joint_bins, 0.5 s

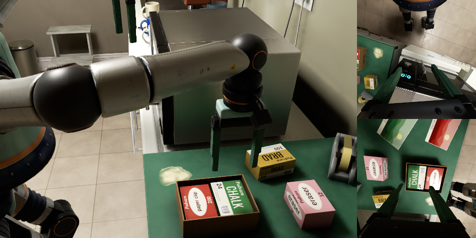R joints -36 117 32 76 113 -89 -65, 432 -502 141, 0 0 -100, -92 40 0, 68. L joints 136 -7 -109 58 -39 97 -120, 407 -59 287, 0 0 -100, 0 100 0, 80. Torso joints 331. Camera 71 -886 572, 44 72 -54, 85 -52 -1

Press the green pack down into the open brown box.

143 138 133 116 134 104 125 255 128 128 128 128 128 128 128 255 128
